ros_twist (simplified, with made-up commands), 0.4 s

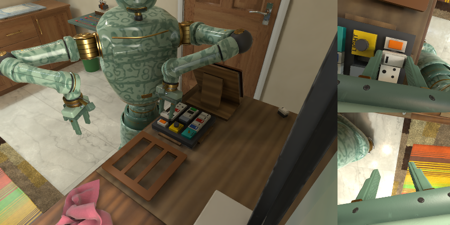R 381 -319 111, 0 0 -100, 83 -56 0, 57. L 389 35 91, 14 -20 -97, -82 -58 -1, 45. Base. Camera 1133 -191 740, -73 24 -64, 31 95 -1

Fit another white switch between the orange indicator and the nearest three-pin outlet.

right_twist: {linear: {x: 0.000, y: 0.000, z: 0.000}, angular: {x: 0.00, y: 0.00, z: 0.00}}
right_gripper: {position: 0.057}
left_twist: {linear: {x: -0.001, y: 0.000, z: -0.026}, angular: {x: 0.00, y: 0.00, z: 0.00}}
left_gripper: {position: 0.035}
cmd_vel: {linear: {x: 0.000, y: 0.000}, angular: {z: 0.000}}
